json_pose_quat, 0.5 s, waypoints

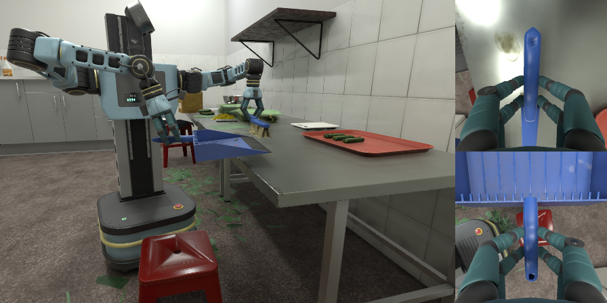R 474 10 648, 13 31 -94, 93 -36 1, 15, tips 19 -16 130, 19 15 131, -19 15 131, -19 -15 131. L 246 455 670, -4 -1 -100, 25 97 -2, 15, tips 18 16 130, 19 -15 130, -19 -16 131, -19 15 131. Camera 1252 -223 806, -85 47 -24, 48 88 0
{"right": {"position": [0.474, 0.010, 0.648], "rotation": [0.093, -0.812, -0.558, -0.144], "gripper": 0.015, "thumb": [0.019, -0.016, 0.130], "index": [0.019, 0.015, 0.131], "middle": [-0.019, 0.015, 0.131], "ring": [-0.019, -0.015, 0.131]}, "left": {"position": [0.246, 0.455, 0.670], "rotation": [0.018, -0.127, -0.992, 0.006], "gripper": 0.015, "thumb": [0.018, 0.016, 0.130], "index": [0.019, -0.015, 0.130], "middle": [-0.019, -0.016, 0.131], "ring": [-0.019, 0.015, 0.131]}}

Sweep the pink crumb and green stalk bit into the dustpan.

{"right": {"position": [0.489, 0.125, 0.651], "rotation": [0.089, -0.817, -0.550, -0.149], "gripper": 0.000, "thumb": [0.019, 0.013, 0.115], "index": [0.019, -0.029, 0.092], "middle": [-0.019, -0.029, 0.095], "ring": [-0.019, 0.028, 0.098]}, "left": {"position": [0.244, 0.457, 0.671], "rotation": [0.013, -0.126, -0.992, 0.003], "gripper": 0.000, "thumb": [0.018, -0.012, 0.116], "index": [0.019, 0.028, 0.095], "middle": [-0.019, 0.029, 0.095], "ring": [-0.019, -0.030, 0.096]}}
